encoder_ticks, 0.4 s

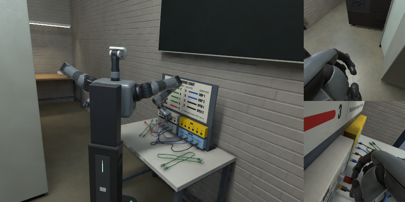R joints 89 64 -116 90 -96 89 5, 487 -361 150, 24 -24 -94, -72 -70 0, 0, tips 16 41 109, 25 56 108, 6 44 71, -13 41 63. L joints 101 92 -124 110 -88 90 40, 372 417 224, 23 44 -87, 97 -4 24, 8, tips 17 -29 107, 25 -64 108, 6 -43 74, -13 -40 67. Torso joints 745. Base. Camera -1197 -507 807, 94 18 -27, 20 -98 6
3057,2771,731,3066,955,3057,2107,0,16,41,109,25,56,108,6,44,71,-13,41,63,3193,3092,641,3301,1050,3076,2505,8,17,-29,107,25,-64,108,6,-43,74,-13,-40,67,745,0,0,2048

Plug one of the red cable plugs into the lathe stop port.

3055,2769,732,3052,953,3054,2096,0,18,46,105,25,52,107,6,44,70,-13,41,63,3192,3088,642,3298,1052,3076,2505,8,17,-29,107,26,-63,108,6,-43,75,-13,-40,67,745,0,0,2048
